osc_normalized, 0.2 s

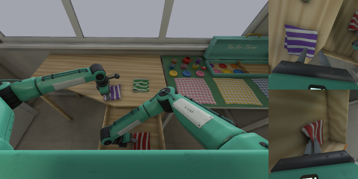R 290 -2 649, 2 -70 -71, -1 -71 71, 7. L 547 170 800, 1 -11 -99, -99 -13 0, 44. Base. Head 0 52. Camera 130 2 1395, 61 0 -79, 0 -100 0

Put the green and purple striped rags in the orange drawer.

[-0.002, 0.003, 0.001, 0.000, 0.000, 0.000, 0.65, 0.000, 0.000, 0.000, 0.000, 0.000, 0.000, 0.19, 0.000, 0.000, 0.000, 0.000, 0.000]
